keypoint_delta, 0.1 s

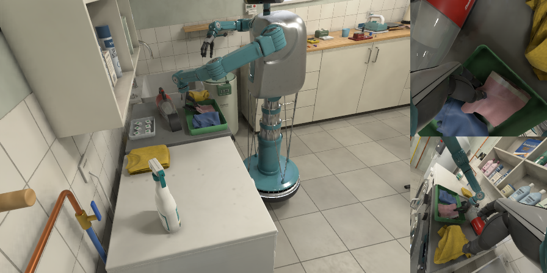R -27 435 1702, -15 95 -28, -46 -32 -83, 78, tips 15 0 125, 21 93 125, 4 93 125. L -122 668 1397, 74 67 6, 66 -74 12, 0, tips 15 -38 125, 21 -51 126, 5 -49 126. Base. Camera 1555, -6 53 84, 99 10 0

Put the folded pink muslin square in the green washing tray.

R500500500498499496502501504t500501500i500500500m500500500 L501499500498501501498501501t501482493i499515494m500507496
